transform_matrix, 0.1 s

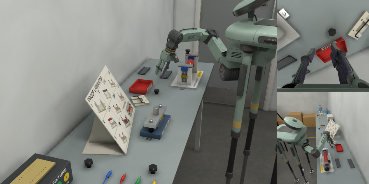R 608 168 124, 31 14 -94, 14 97 19, 48. Base. Camera -362 1529 735, 59 -69 -41, -77 -64 -3
matrix: -0.939 0.139 0.314 0.608 0.189 0.973 0.135 0.168 -0.287 0.186 -0.940 0.124; gripper: 0.048
base: 0.000 0.000 0.000

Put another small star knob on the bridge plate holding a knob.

matrix: -0.986 -0.041 0.163 0.602 -0.026 0.995 0.092 0.210 -0.166 0.087 -0.982 0.099
